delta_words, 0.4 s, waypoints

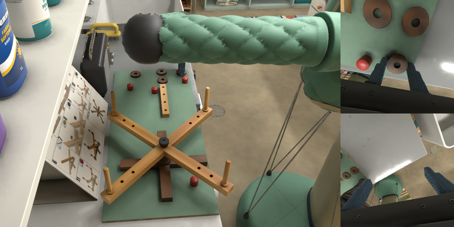R -4 500 1392, 0 100 0, 24 0 97, 110. L 51 744 1128, 0 100 0, -8 0 100, 43. Camera 769, 0 66 75, 100 -1 0

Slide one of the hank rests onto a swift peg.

R right 0 tipaway 0 L right 1 up 50 near 8 cw 1 close 5
